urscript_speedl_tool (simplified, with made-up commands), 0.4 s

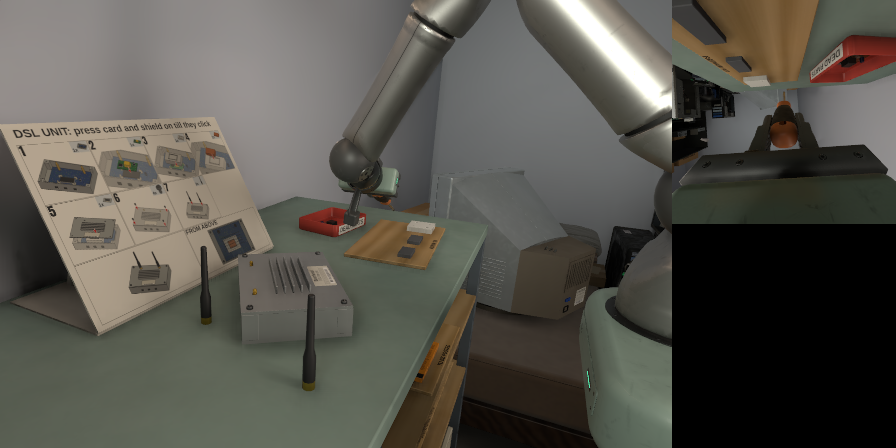R 104 199 954, 32 42 85, -94 1 35, 31. Base. Camera 322, 1 28 96, 100 -4 0

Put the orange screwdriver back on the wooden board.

speedl(in_tool([0.025, -0.002, 0.014, 0.00, -0.03, 0.01]), a=5)
rq_move(204)
set_base([0.000, 0.000, 0.000])
